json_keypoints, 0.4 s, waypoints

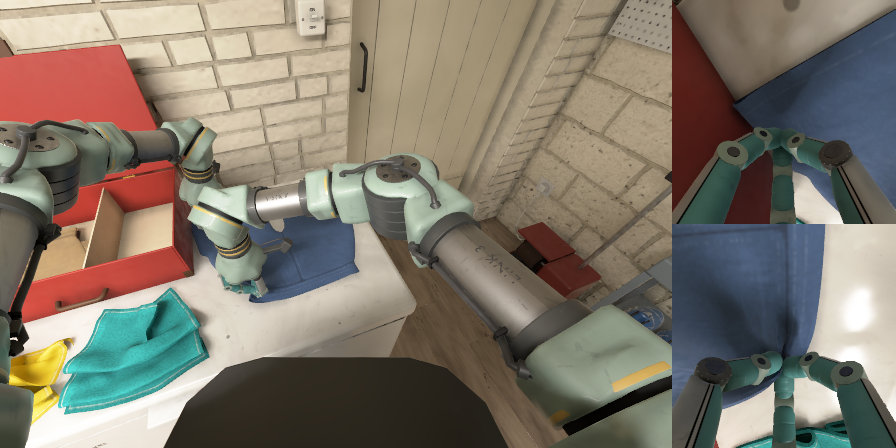R 422 184 36, 0 0 -100, -98 18 0, 0, tips 0 -11 144, 4 4 141, -7 4 142. L 608 339 43, -7 20 -98, 42 -88 -21, 0, tips 0 4 147, 5 -5 148, -5 -5 148. Base. Head 0 48. Camera 106 3 602, 66 0 -75, 0 -100 0
{"right": {"points": [421.6, 184.1, 156.5, 431.6, 182.1, 36.5, 411.7, 185.7, 36.5], "thumb": [0.0, -10.5, 143.8], "index": [4.0, 4.5, 141.1], "middle": [-6.7, 4.1, 141.9]}, "left": {"points": [615.6, 315.5, 160.7, 611.7, 330.6, 41.3, 603.3, 348.3, 45.5], "thumb": [0.0, 3.6, 147.3], "index": [5.1, -4.6, 148.4], "middle": [-5.2, -4.5, 148.3]}, "base": [0.0, 0.0, 0.000], "head": [0.001, 0.839]}

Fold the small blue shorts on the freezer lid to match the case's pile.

{"right": {"points": [421.6, 183.5, 158.4, 437.5, 180.3, 38.3, 405.2, 186.2, 38.4], "thumb": [0.0, 9.3, 131.6], "index": [-14.7, -8.3, 124.6], "middle": [16.3, -9.0, 123.9]}, "left": {"points": [614.9, 313.3, 164.0, 611.7, 329.8, 44.8, 603.1, 347.4, 49.1], "thumb": [0.0, -1.0, 144.2], "index": [-3.3, 1.7, 142.6], "middle": [3.2, 1.7, 142.5]}, "base": [-0.2, 0.0, 0.000]}
